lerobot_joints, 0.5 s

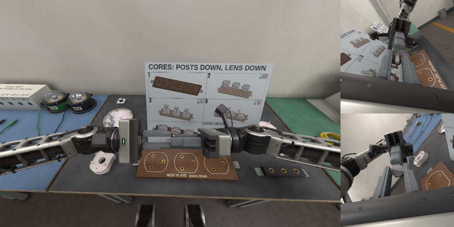R joints 52 64 -84 132 -8 23 -71, 283 -14 947, -1 100 0, 71 1 -70, 23. L joints 46 62 -77 131 -15 22 -153, 284 9 947, 0 -100 0, -71 0 -71, 19. Torso joints 341. Base. Head 0 46. Camera 121 0 1216, 70 0 -72, 0 -100 0
{"right_j1.pos": 51.9, "right_j2.pos": 63.8, "right_j3.pos": -83.5, "right_j4.pos": 131.5, "right_j5.pos": -7.6, "right_j6.pos": 22.9, "right_j7.pos": -70.5, "right_grip.pos": 21, "left_j1.pos": 46.5, "left_j2.pos": 62.4, "left_j3.pos": -77.5, "left_j4.pos": 131.5, "left_j5.pos": -15.1, "left_j6.pos": 22.2, "left_j7.pos": -153.4, "left_grip.pos": 17, "t1.pos": 341.4, "forward.pos": 0.0, "left.pos": 0.0, "turn_left.pos": 0.0, "pan.pos": 0.1, "tilt.pos": 45.8}

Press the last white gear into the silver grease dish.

{"right_j1.pos": 51.9, "right_j2.pos": 63.8, "right_j3.pos": -83.5, "right_j4.pos": 131.5, "right_j5.pos": -7.6, "right_j6.pos": 22.9, "right_j7.pos": -70.6, "right_grip.pos": 0, "left_j1.pos": 46.3, "left_j2.pos": 62.3, "left_j3.pos": -77.4, "left_j4.pos": 131.4, "left_j5.pos": -15.2, "left_j6.pos": 22.3, "left_j7.pos": -153.5, "left_grip.pos": 0, "t1.pos": 341.5, "forward.pos": 0.0, "left.pos": 0.0, "turn_left.pos": 0.0, "pan.pos": 0.0, "tilt.pos": 45.7}
